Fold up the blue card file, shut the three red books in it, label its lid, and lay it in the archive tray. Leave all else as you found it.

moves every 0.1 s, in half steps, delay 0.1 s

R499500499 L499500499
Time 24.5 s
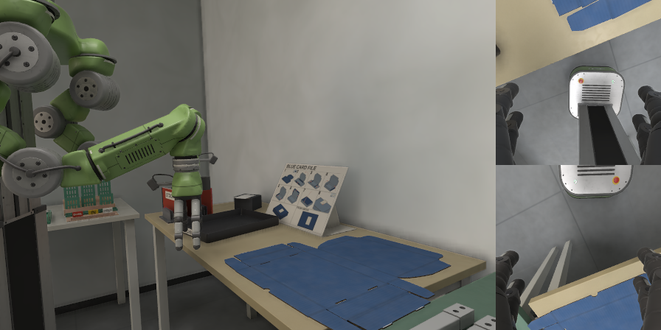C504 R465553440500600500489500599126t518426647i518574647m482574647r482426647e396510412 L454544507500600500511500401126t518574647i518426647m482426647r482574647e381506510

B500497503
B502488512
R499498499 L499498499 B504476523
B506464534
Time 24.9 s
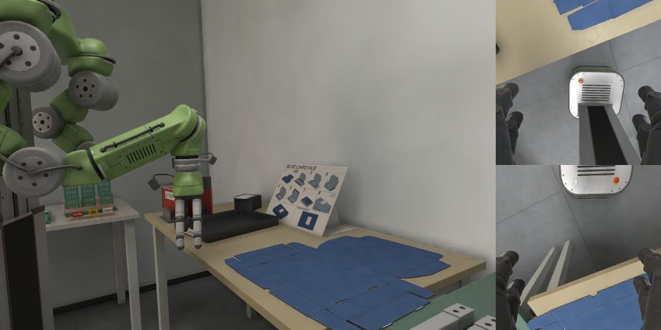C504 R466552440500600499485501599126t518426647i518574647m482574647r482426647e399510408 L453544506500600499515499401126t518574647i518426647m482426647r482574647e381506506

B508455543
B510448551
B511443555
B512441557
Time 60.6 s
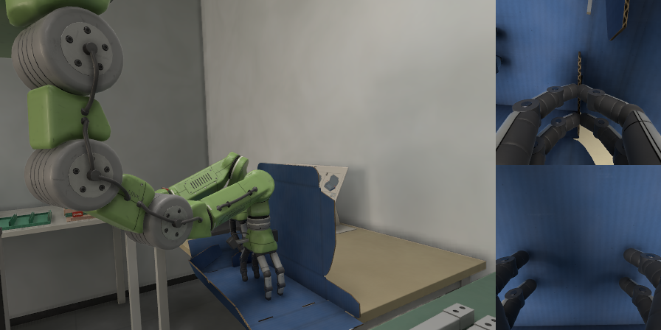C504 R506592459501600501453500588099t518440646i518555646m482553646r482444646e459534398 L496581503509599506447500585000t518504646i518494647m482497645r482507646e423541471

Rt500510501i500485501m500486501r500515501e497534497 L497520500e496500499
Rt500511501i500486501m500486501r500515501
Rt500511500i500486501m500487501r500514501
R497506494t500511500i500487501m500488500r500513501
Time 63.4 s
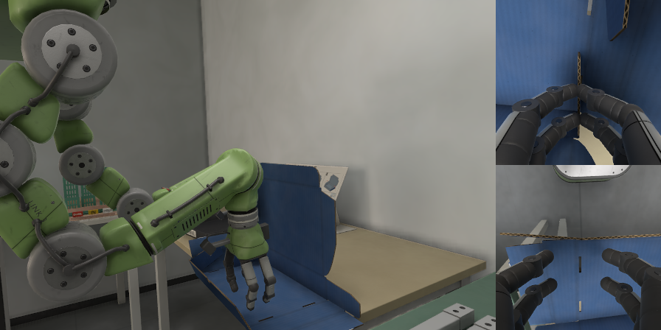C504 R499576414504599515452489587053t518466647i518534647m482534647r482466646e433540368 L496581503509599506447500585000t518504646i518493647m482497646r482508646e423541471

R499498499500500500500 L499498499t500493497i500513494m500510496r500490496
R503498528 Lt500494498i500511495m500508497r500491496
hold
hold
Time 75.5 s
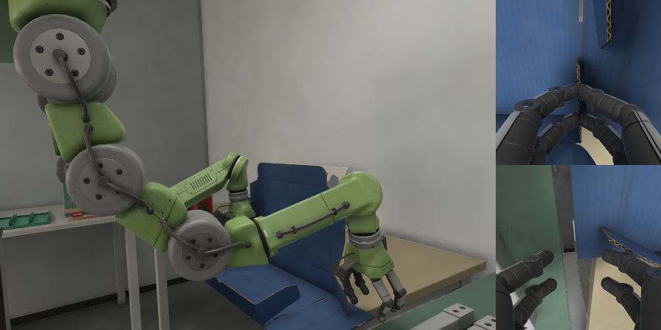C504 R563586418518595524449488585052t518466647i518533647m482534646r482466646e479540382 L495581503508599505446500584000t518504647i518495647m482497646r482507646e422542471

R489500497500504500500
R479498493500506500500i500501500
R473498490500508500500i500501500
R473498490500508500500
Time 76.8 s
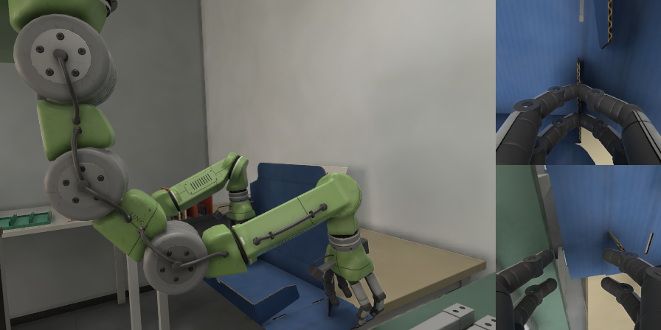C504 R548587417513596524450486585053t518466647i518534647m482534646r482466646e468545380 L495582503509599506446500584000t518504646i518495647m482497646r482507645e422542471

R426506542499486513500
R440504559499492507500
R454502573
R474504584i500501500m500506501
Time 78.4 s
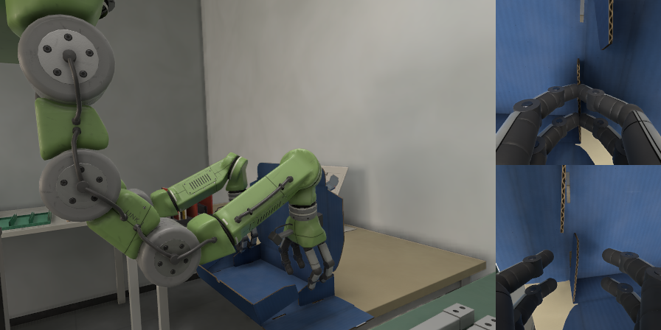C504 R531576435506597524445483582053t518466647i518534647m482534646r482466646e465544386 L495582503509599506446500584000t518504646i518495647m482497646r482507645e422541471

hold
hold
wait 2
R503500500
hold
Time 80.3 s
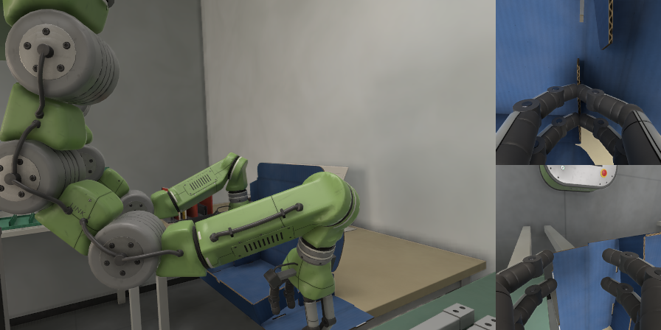C504 R519586396481593532451462578053t518466647i518534647m482534646r482466646e455539372 L495582503509599506446500584000t518503646i518494647m482497646r482507645e422542471

R497552503499500501500
R489532523
R479508538
R482484530
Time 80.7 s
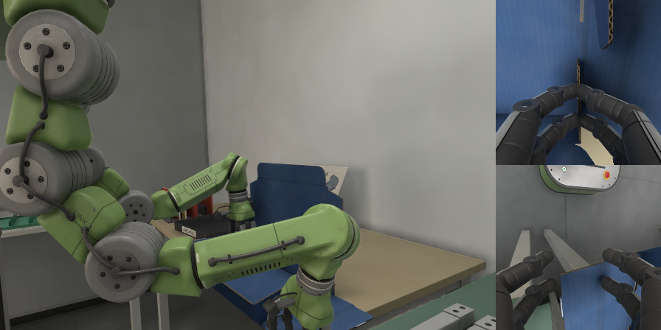C504 R517595398480593532451462578053t518466647i518534647m482534646r482466646e453543373 L495582503509599506446500584000t518503646i518494647m482497646r482507645e422542471

R493464513
R499456507
R497454509
R493454513497500500500
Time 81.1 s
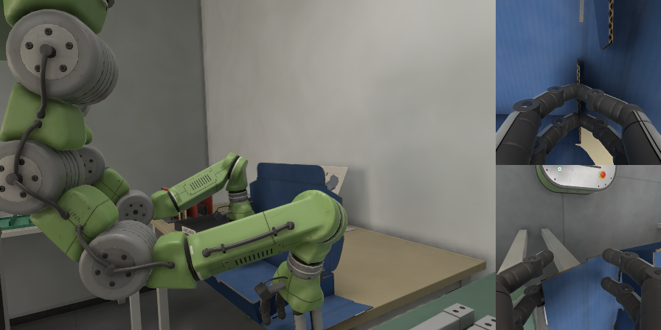C504 R515587401480593532451463579053t518466647i518534647m482534646r482465647e452540373 L495582503509599506446500584000t518503646i518494647m482497646r482507645e422542471

R493454521496500499500r500502500
R502458535494500497500e506474508 Le494506497
R511464549494498497500r500504500e516474513 Le494508497
R515468559493498496500e523480517 Le494510497
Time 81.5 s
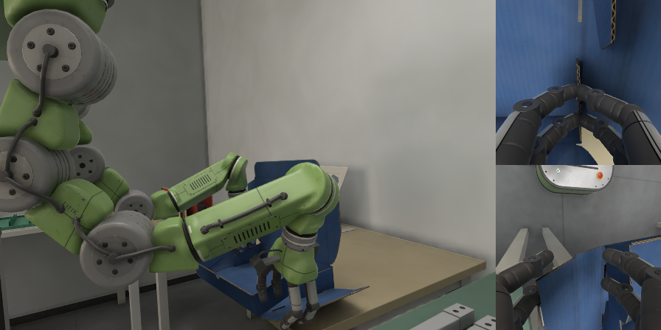C504 R515577407482594529450466580053t518466647i518534647m482534646r482463647e454535374 L495582503509599506446500584000t518504646i518494647m482498646r482507645e422543471

R516470566491500494500r500506500e524482521 Le494510497
R515472573491500494500t500501500r500507499e526484525
R510476579490498493500r500508499
R505484583490498493500
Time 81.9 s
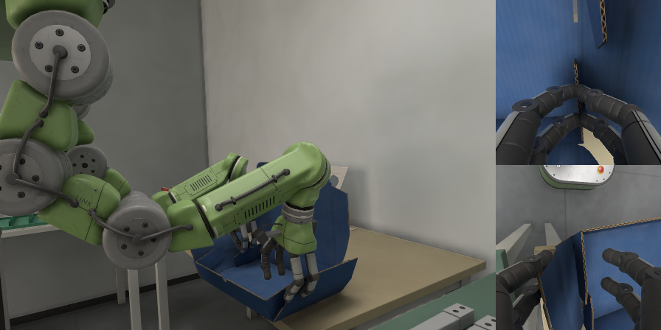C504 R518571420485596522449474582054t519465647i518534647m482534646r482464647e459532380 L496582503509599506446500584000t518501645i518493647m482498646r482508645e423543471

R504494585493500493500t499502500r500507499
R508504586494500494500
R510514585496498496500t499504499
R507526579496498496500t499507499r500514499
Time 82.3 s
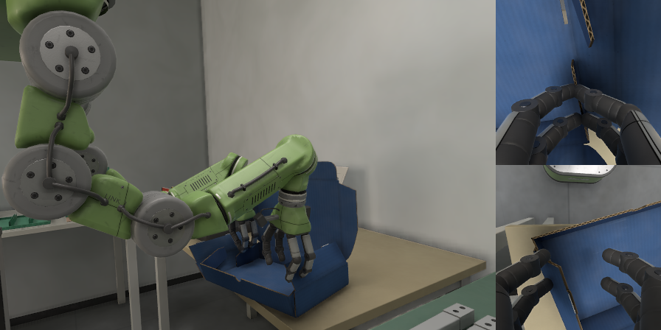C504 R520571437490598515448482584057t519461647i518534647m482534646r482457647e465532389 L496582504510599507445499584000t518501645i518492648m482499646r482512646e422543471

R504526565496498496500t499508499r500518499
R502486538r500515499
R503444508r500510499
R521444467t500499500r500501500
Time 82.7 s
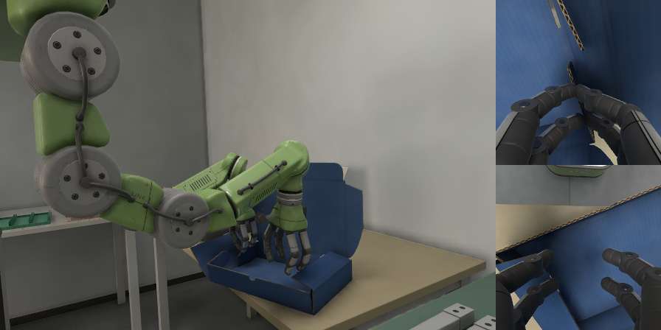C504 R521570448492599511447486584050t518469646i518534647m482534646r482473646e468529395 L495582504510599507445500584000t518501645i518490648m482501645r482513647e422543471

R540464433t500497500r500494501
R553486414r500492501
R558498409r500493501
R560502407r500496500
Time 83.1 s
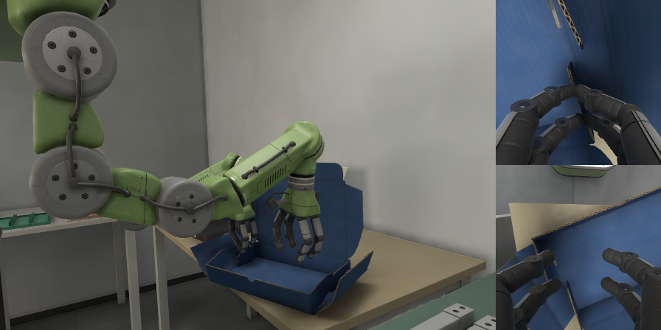C504 R530564434492599513447485584052t518466646i518534647m482534646r482469647e472525389 L495582504510599507445500584000t518502646i518490648m482501645r482513647e422543471

R558504409501500501500
R558514409504500504500
R554520413509500506500
R533514446
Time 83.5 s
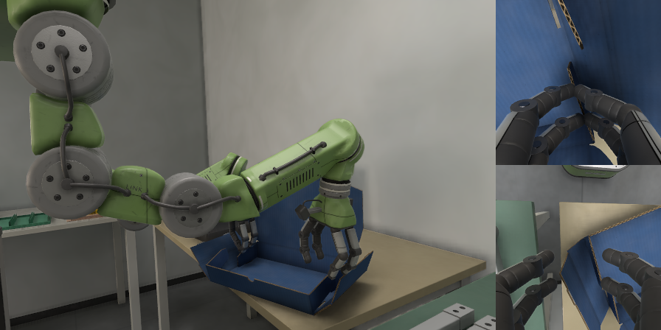C504 R542566414489598516447481583052t518466646i518534647m482534646r482466647e479524382 L495582504510599507445500584000t518502646i518490648m482501645r482513647e422543471

hold
hold
R499500504500502500500
hold
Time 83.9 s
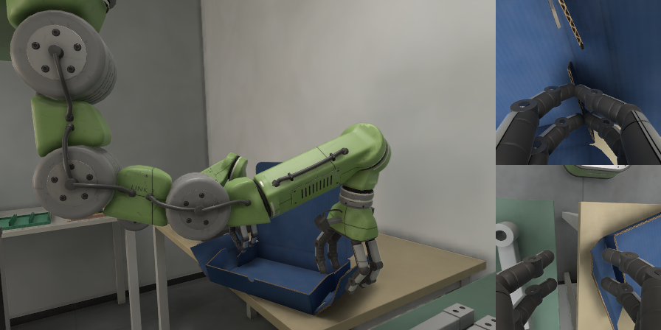C504 R545567409489598518448479583052t518466646i518534647m482534646r482466647e480524381 L495582504510599507445500584000t518502646i518490648m482501645r482513647e422543471

R500500500500500500500
hold
hold
hold
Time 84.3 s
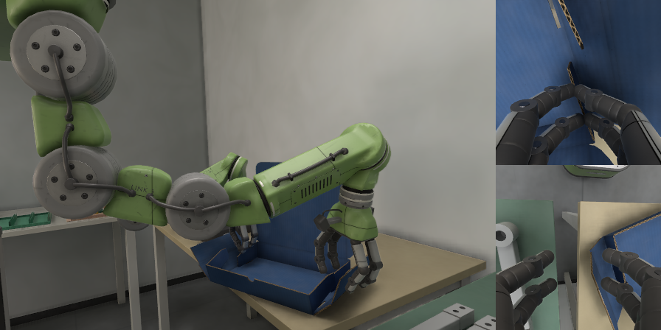C504 R545567409489598518448479583052t518466646i518534647m482534646r482466647e480524381 L496582504510599507445500584000t518502646i518490648m482501645r482514647e422543471

Re497488500 Le496506499
R506500506500498500500t500502500i500497500m500497500r500503500
R537502519500488500500t500503499i500495499m500495499r500505499e537474514
R570504534501478501500t500514497i500480495m500480495r500520495
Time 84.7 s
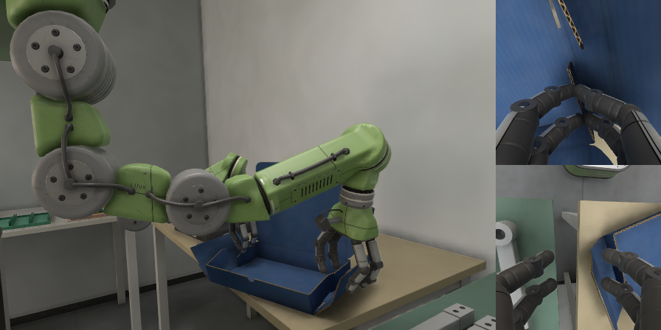C504 R548567411488598517445479581049t518468646i518533646m482532646r482468646e483520382 L495582504510599507445500584000t518502646i518490648m482501645r482513647e422543471

R584504543501472501500t500501500i500498500m500499500r500501500
R585504541503472500500t500510498i500485497m500486497r500515497
R578504537503476500500t500495502i500508503m500508503r500492503
R567506534503480500500
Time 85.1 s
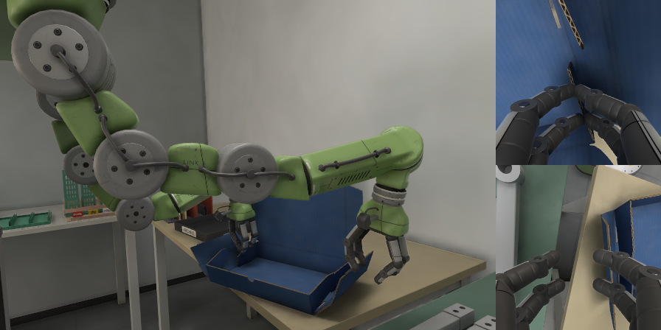C504 R566568419482597516431476568029t518476645i518521645m482521644r482480645e503509389 L496582504510599507445500584000t518502646i518490648m482501645r482514647e422543471

R553512529503482500500i500509502
R533522518503490500500
R516532510504496501500
R507538504504498501500e520490503 Le497502500
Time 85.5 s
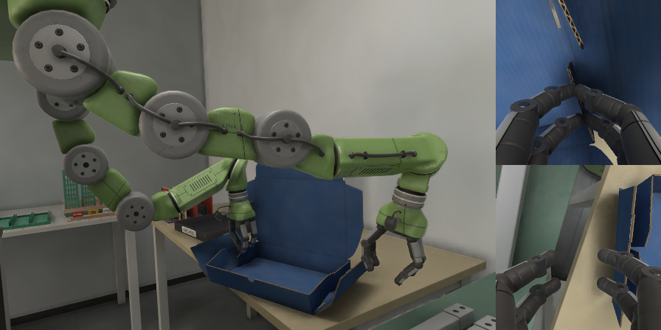C504 R573573423478596516425473561043t518470647i518529647m482530647r482470647e514497393 L495582504510599507445500584000t518502646i518490648m482501645r482514647e422543471

R494532511504498501500e503510503
R473524527e477552506
R457510539503500503500e456580508
R445498542504500504500e452578506
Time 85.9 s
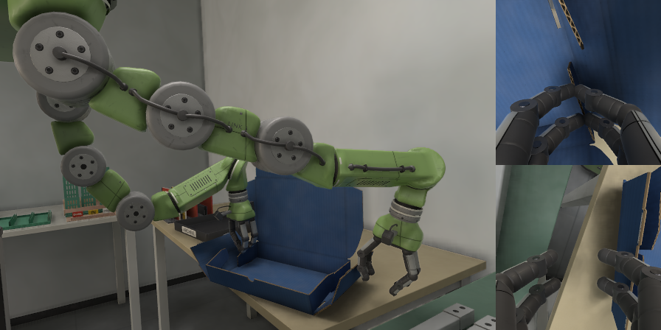C504 R569578428476595518425470560044t518470647i518530647m482530647r482470647e511507394 L496582504510599507445500584000t518502646i518490648m482501645r482514647e422543471

R444488543504500504500e458558509
R445484542503500506500e462544510
R444490543
R445498545
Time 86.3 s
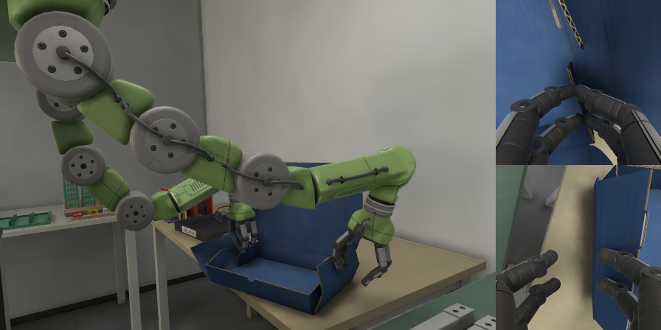C504 R557575437474594520426467559043t518470647i518529647m482530647r482470647e502519396 L495582504510599507445500584000t518502646i518490648m482501645r482514647e422543471

R447510543496500496500
R448522542491500489500i500501500
R455532535487500485500m500502500
R468540524484500482500i500504501m500505501
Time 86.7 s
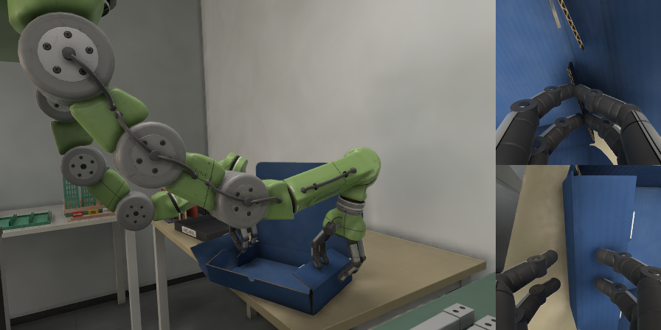C504 R547579446482597515424476561040t518470647i518526646m482526646r482470647e491527400 L495582503510599507445500584000t518502646i518490648m482501645r482514647e422543471

R480538514486500483500i500505501m500506501
R492524506490500490500m500505501
Ri500505501
Ri500505502r500500499
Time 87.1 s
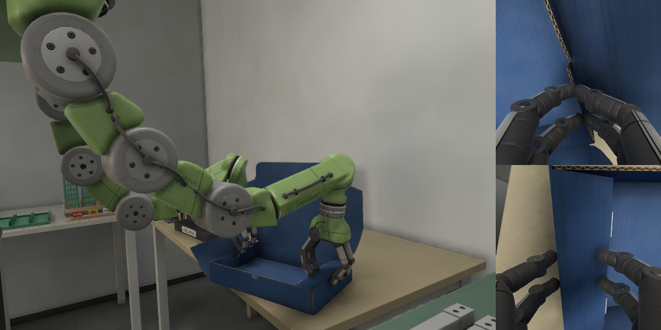C504 R545582448489599509423486562043t518470647i518528645m482531646r482470647e487530402 L495582504510599507445500584000t518502646i518490648m482501645r482513647e422543471

hold
Rm500501501 L497514494t500499499i500512495m500502499r500488497
Ri500504502m500500501 L497496494t500510501i500500498m500490501r500499499
L496478496t500520501i500486499m500475502r500511500
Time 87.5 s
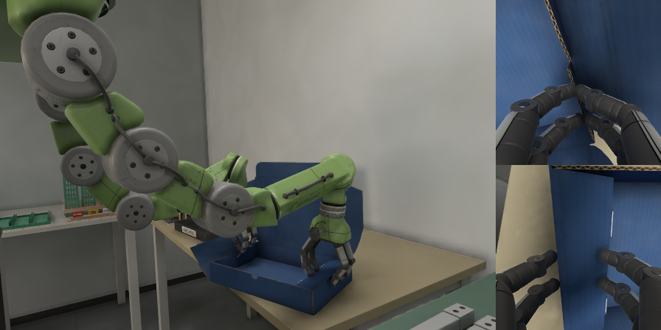C504 R545582448489599509423486562045t518470647i518531646m482532646r482469646e487530402 L495581503509599506445500584000t518504646i518491648m482499645r482513647e422543471

R499510496499500499500i500503502 L499462496t500525501i500479499m500471502r500517500
Ri500502502 L499454499t500519500i500479500m500477501r500517500
R497510497m500498500 L499454499i500488500r500510500
Ri500501501 L496454501
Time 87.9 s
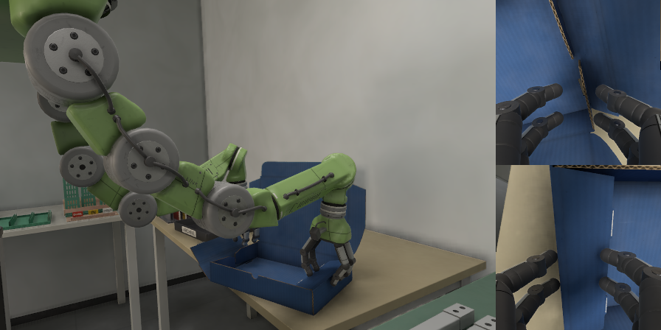C504 R545582448489599509423485562046t518470647i518532647m482532647r482470646e487530401 L495572503509599505446500584042t518529647i518471647m482472647r482529647e424540472

Ri500500501m500498500 L490456507497498500500i500499500r500501500
Rm500498500 L479466513496494499500
Rm500497500e496504501 L463482520493490499500e479484507
Ri500500501 L454494525491488497500e470490507
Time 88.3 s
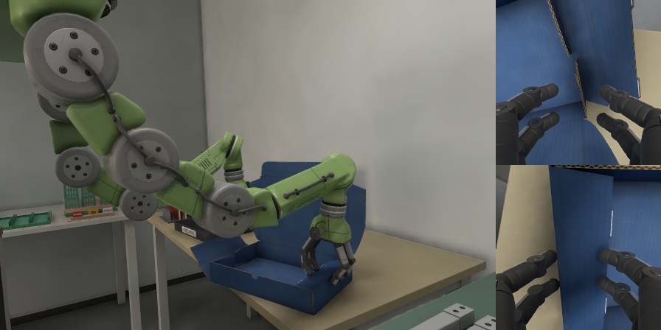C504 R545582448488599509423485562046t518470647i518531647m482531647r482469646e487530402 L490565505509600503443503582044t518530646i518470647m482470647r482530647e422536473

Re497502500 L452500526491488497500e469494506
Rt500501500i500500501m500497500r500501501e497506500 L454502527491486497500e469494506
Re497508500 L454504527490486499500e470494505
L452504526490488499500e473496505
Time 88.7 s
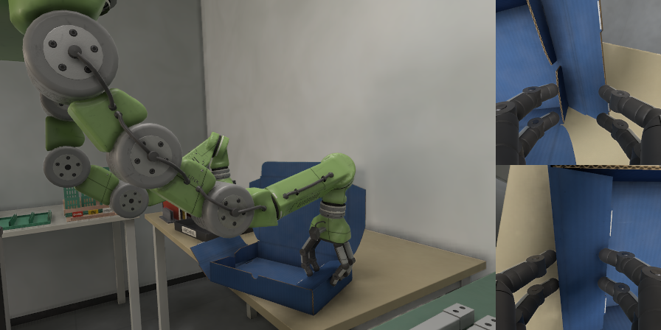C504 R545582448489599509423485562046t518469647i518531647m482531647r482469647e487530402 L480565511512599497435510575044t518530646i518470647m482470647r482530647e415535474

Ri500499500m500497499r500502500e497502500 L454504525491488497500e472494503
Rm500496499e497506500 L455504526491486497500e473490502
L452504526491486497500e476492505
Re497504500 L454504525491488497500e476490502
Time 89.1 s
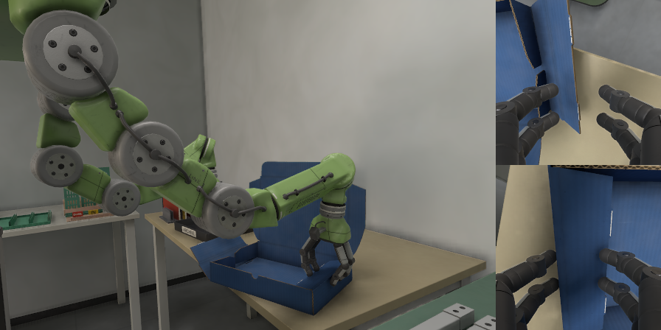C504 R545582448489599509423486562046t518469647i518531647m482531647r482469647e487530402 L470566517515598491428517567044t518530646i518470647m482470647r482530647e408534474

Rt500502499e497506500 L454504525491488497500e479486502
Rr500502499 L463504520493490499500e486492503
L482500510497494500500e496496504
Ri500498501m500495500r500503499 Le501498501
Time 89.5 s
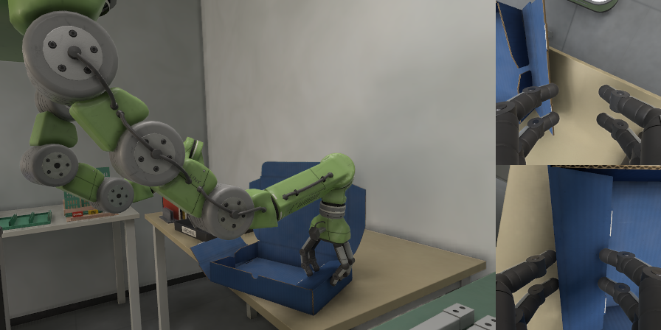C504 R545582448489599509423486562045t518469646i518531647m482531646r482469647e487531402 L463567521517598487424522561044t518530646i518470647m482470647r482530647e405532475

L499500499
Ri500496499m500495499r500504499
Rt500506499i500491498m500491498r500509498 L501518499499500499500
Rt500508498i500488497m500488497r500512497 L501554499494500494500
L508572491490500490500
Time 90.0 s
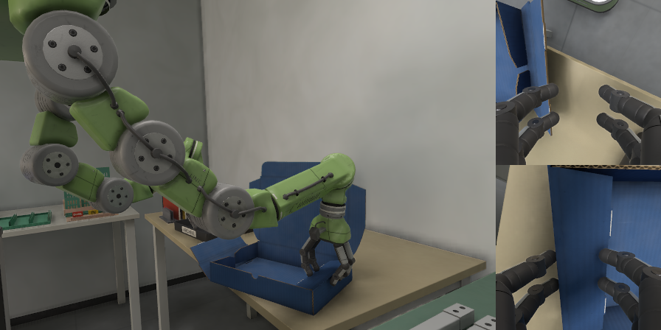C504 R545582448489599509423485562045t518470646i518530646m482530646r482470646e487531402 L463570521518597486424523561044t518530646i518470647m482470647r482530647e404535474

L522558480489500486500e491528492
Rt500507499m500490498r500511498 L535524470490500485500
Rt500506499i500490499m500491499r500510498 L541488464491500489500
Ri500492499m500493499 L545474457494500494500
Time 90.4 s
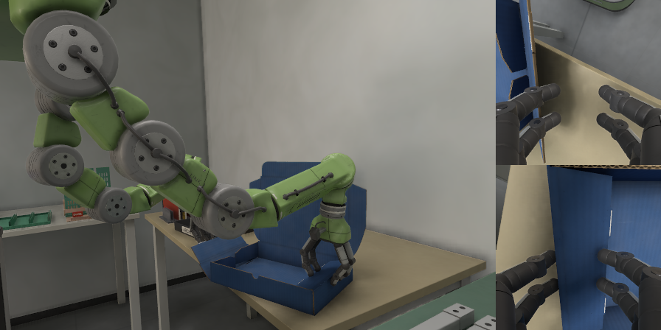C504 R545582448489599509423486562043t518470646i518528646m482528645r482470646e487530402 L468578517527594478427535559040t518530646i518473646m482473646r482530647e404539473

Ri500494500m500495500r500510499 L550472454i500496501m500496501
Rt500506499i500495500m500496500r500509499 L555480453m500497501
Rt500505499r500508499 L556490451i500497500m500497500
Ri500496500m500497500r500507499 L555502453
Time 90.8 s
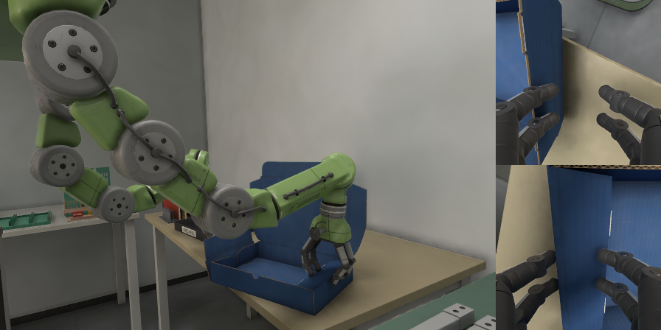C504 R545582448489599509423486562043t518470646i518529646m482528646r482470647e487530401 L480573508529593477427537558044t518530646i518470647m482469647r482530647e408539473

Rt500503500i500497500m500498500r500505499 L553514454503502503500i500499500m500499500
Rt500502500i500498500m500499500r500504499 L548524460507502510500
Ri500499500m500500501r500503499 L539534466513500518500
Rt500502499r500503499 L528540474519500521500
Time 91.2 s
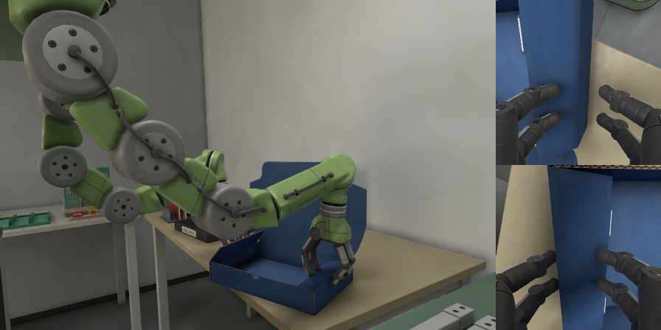C504 R545582448489599509423486562043t518469647i518528646m482528646r482469647e487530402 L490576499524595480426531560042t518530646i518472646m482473646r482530647e414539472

Ri500501501m500501501 L518544481519500521500i500496501
L510540490516500518500m500496501
Rt500504499i500497500m500498500r500506499 L504534496514500517500m500497501
Rt500505499i500495499m500496499r500508498 L499524499510500513500
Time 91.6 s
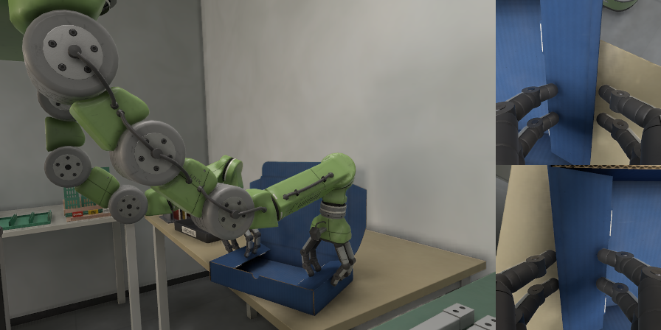C504 R545582448489599509423486562044t518470646i518529646m482529646r482470646e487531401 L494585496510599492423512562045t518530646i518468647m482469647r482530647e419538470

Rt500506499i500494499m500495499r500509498 L497512500504500507500
Lm500501500
L497504500501500501500i500501500
Rt500505499i500495500m500496500r500508499 Lm500502500
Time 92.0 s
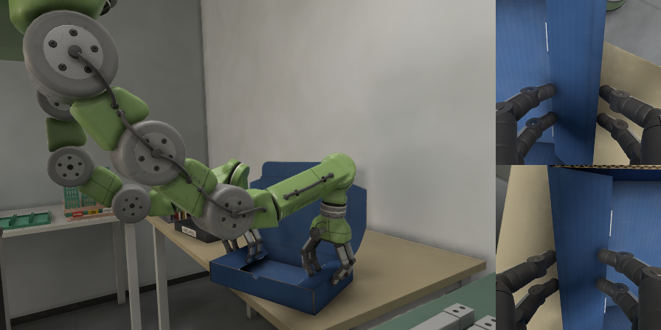C504 R545582448489599509423486562043t518470646i518529646m482528646r482470646e487531401 L494587496505600495422507563046t518530646i518468647m482468647r482530647e420538470

Rt500504499r500507499 Li500502500
R500506494500500503500i500496500m500497500 L496502501m500502500
R504496487506500508500r500506499 Li500503500m500502500
R508486483510500513500 Lm500503500
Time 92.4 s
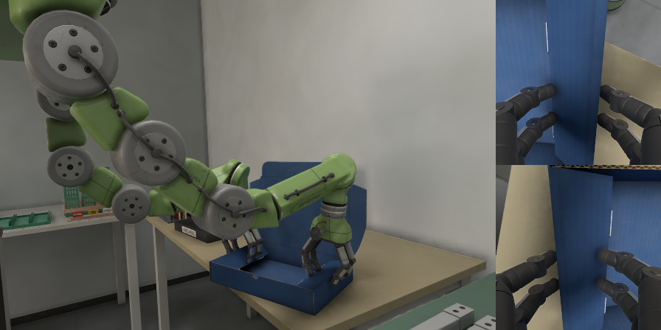C504 R545582447487599510423483562042t518471646i518529646m482529646r482471646e488530401 L494587496505600496422507563046t518530646i518468647m482468647r482530647e420538469

R515480481511500514500m500497500r500503500 Li500503500
R518488481510500513500t500500501
R518502481506500508500i500498500r500501500 Li500503500m500503499
R507508490500500500500t500496501i500503500m500503500r500496500
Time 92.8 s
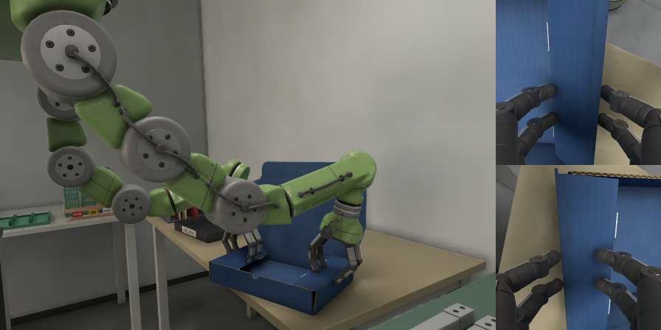C504 R549579444477596518425471560037t518473646i518526646m482527646r482474646e494526398 L494587496505600496422507563045t518530646i518469647m482469647r482530647e420538469

R483504512493500490500i500505501m500504501 Li500504500
R466508523486500483500m500505501 Lm500503500
R472520520484500482500i500504501 Lm500503500
R485532510486500483500
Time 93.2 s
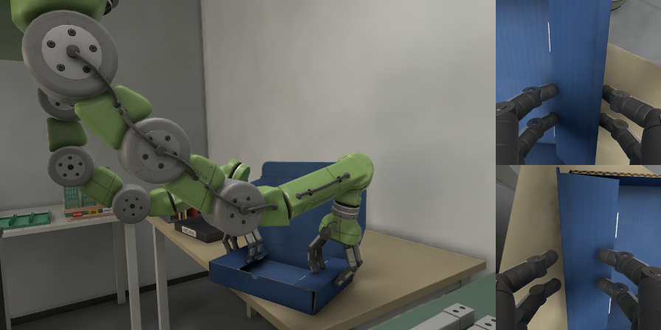C504 R546581446484598512424480561044t518470646i518530647m482530646r482471646e488530400 L494587496505600496422507563044t518530646i518470647m482470646r482530647e420538469

R492532503488500483500i500499500
R494524500490500487500i500499500
R497514500493500493500
R499506499
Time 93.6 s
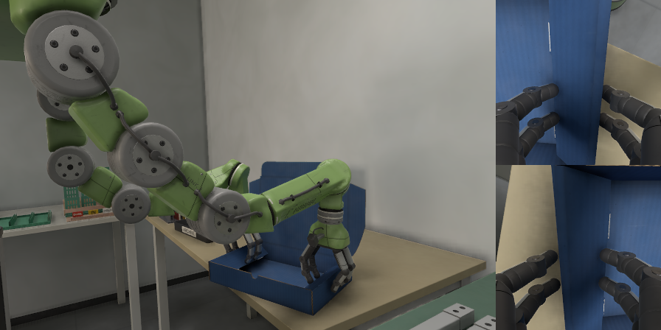C504 R545587447493600505422492562046t518470646i518531647m482532647r482470646e485532402 L494587496505600496422507563044t518530646i518470647m482470647r482530647e420538469

Ri500498500m500499500
hold
R499506499499500496500t500505500i500499500m500499500r500504500 L496504501503500503500t500495500i500501500m500501500r500495500
R496512499493500490500i500499500 L494510503507500510500
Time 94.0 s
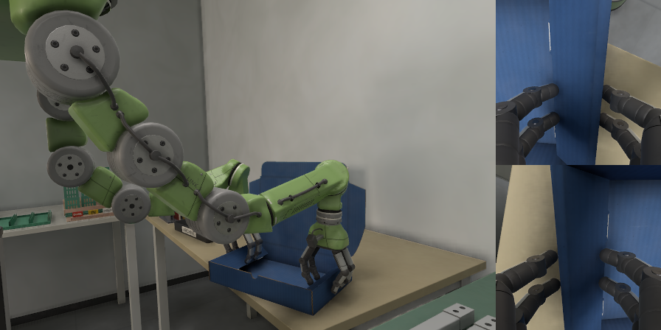C504 R545587447495600504422493562045t518471646i518531646m482532647r482471646e484533402 L494587496505600496422506563043t518529646i518471647m482470647r482530647e420538469

R496516499489500486500i500501500r500504500 L493516504511500514500t500501500m500500501r500495500
R500516497487500485500t500505500i500501500r500504500 L493516504511500514500t500497499i500507499m500506499r500494499
R501514496490500487500t500499500r500504500 L493514504510500513500t500495499i500510498m500509498r500492498
R503512494494500492500r500504500 L493512504
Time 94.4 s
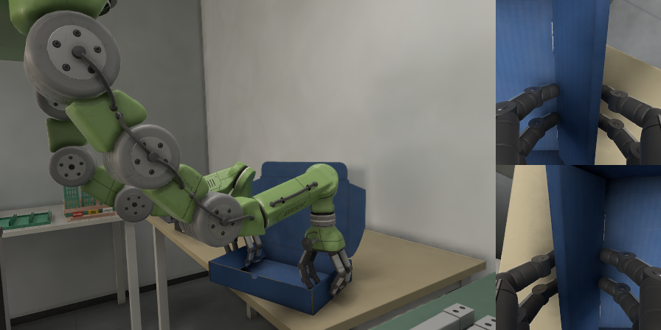C504 R545590446504600496422505563040t518476646i518532646m482531646r482476646e481534403 L492590497495600503422494563036t518525646i518474646m482473646r482523646e423537469

R503510494r500504500 L493510504t500496499
R503508494t500499500r500504500 L490506504i500504499
R503506494500500500500r500504500 L490504504
R504506493503500503500r500504500 L492504506497500497500
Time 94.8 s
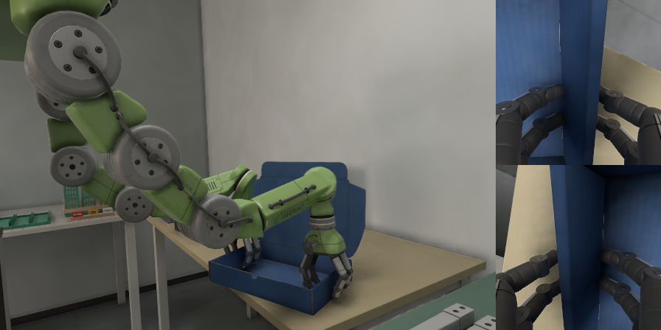C504 R546591445505600496422506562044t518473647i518533646m482532647r482480646e481535402 L491591498494600504423493563028t518521645i518477645m482477645r482519645e423537469

R506504491504502507500m500499500r500504500 L490502507494500492500
R506502491506502508500i500500501m500499500r500504500 L490502507493500490500
R506502494509500511500i500499500m500499500r500504500 L490502507491500489500
R504500496511500514500i500499500m500499500r500504500 L492500506489500486500
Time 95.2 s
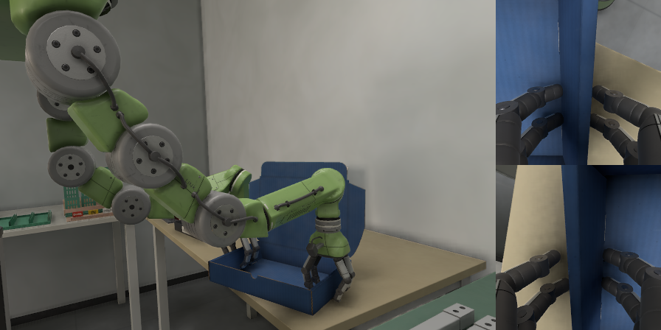C504 R547592445498600501422498563046t518473647i518535647m482535647r482485646e484533401 L491592498502600499422502563029t518521645i518476645m482476645r482519645e419539469

R503498494514500517500i500499499r500504500 L492500506486500483500i500505499m500504499
R503496494517500520500m500499499r500504500 L493498504484500479500t500496499i500510498m500509498r500495498
R503496494519500521500i500499499m500499499r500504500 L493496504483500478500t500495499i500511498m500510498r500493498
R503498494519500524500i500499500m500499499r500504500 L493496504481500476500t500494499i500512497m500511497r500492498
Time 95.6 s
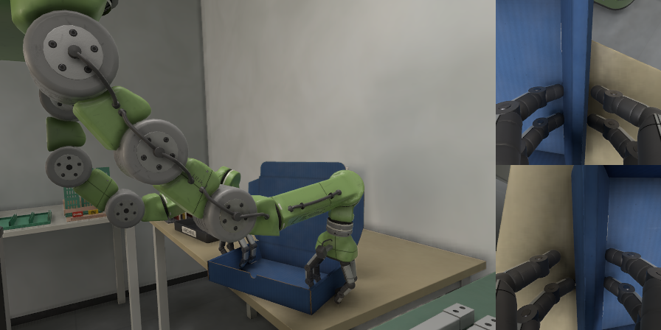C504 R547591444484598513424479561048t518473646i518537647m482538647r482489646e490530399 L490592498516598487424520562024t518518644i518479645m482479645r482517644e413542470

R501500496516500521500i500499500m500499500r500504500 L493498504484500479500t500495499i500512497m500511497r500491498
R500502497510500510500i500499500m500499500r500505500 L494498503491500489500t500495499i500513496m500512496r500490497
R497502500501500499500t500504499i500491499m500492499r500507497 L499496501500500500500t500495499i500514495m500513496r500489497
R494502500491500489500t500516495i500473493m500473493r500522487 L500496500509500511500t500494498i500516494m500514495r500488496
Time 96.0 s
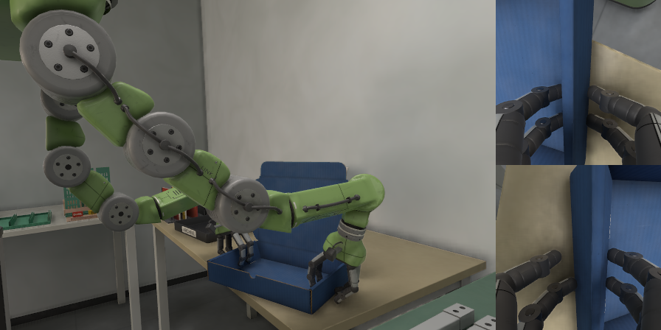C504 R548591444476595519426469560048t518475646i518539647m482539647r482491647e494527398 L490592499523595480426530560021t518516644i518480646m482480645r482516644e411543470

R494502500489500486500t500526489i500457485m500457485r500535475 L500496500511500514500t500493498i500517494m500515495r500487496
R497498500493500490500t500526488i500456482m500456482r500538472 L500496500507500507500t500492497i500517493m500516494r500485494
Rt500514492i500464484m500464484r500536473 L499498499t500491496i500517493m500516494r500483493
Rt500508496m500465485r500537473 Lt500490495i500518492m500517493r500482492
